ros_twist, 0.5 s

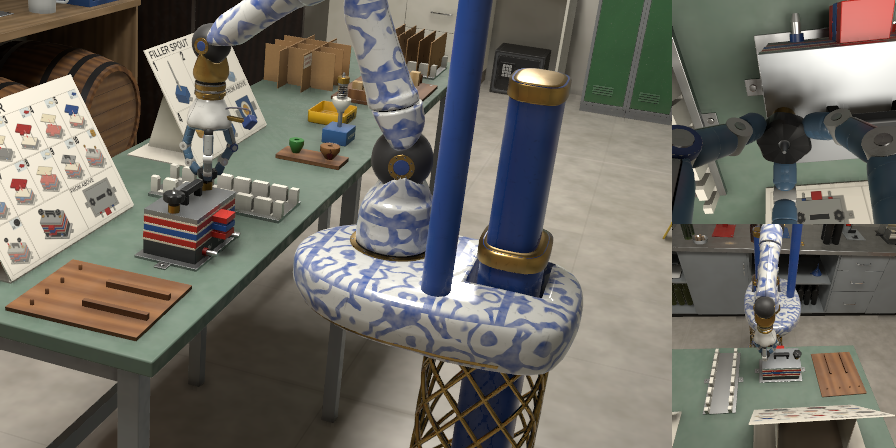R 452 -15 987, -1 0 -100, 58 81 0, 30, tips 0 -23 146, 20 12 146, -20 13 146. Base. Camera -324 1637 1635, 27 -89 -38, -94 -32 8

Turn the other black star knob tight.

twist: {linear: {x: -0.001, y: 0.000, z: 0.000}, angular: {x: -0.02, y: 0.01, z: -2.02}}
gripper: {position: 0.016}
thumb: {thumb_x: 0.000, thumb_y: 0.000, thumb_z: 0.000}
index: {index_x: 0.000, index_y: 0.000, index_z: 0.000}
middle: {middle_x: 0.000, middle_y: 0.000, middle_z: 0.000}
cmd_vel: {linear: {x: 0.000, y: 0.000}, angular: {z: 0.000}}
